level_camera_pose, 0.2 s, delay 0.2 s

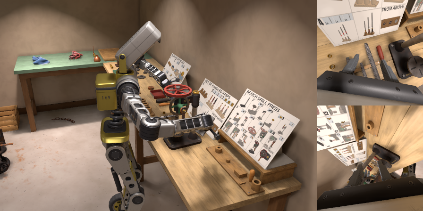R 254 767 1306, 13 61 78, -57 69 -45, 43. L 136 831 1767, 53 84 -10, -18 0 -98, 62. Base. Camera 1005, 1 44 90, 100 -1 0
R563692576513561578443569455043 L534708692553584490482500402062 B500500500

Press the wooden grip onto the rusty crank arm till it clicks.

R584702560542582539470553421043
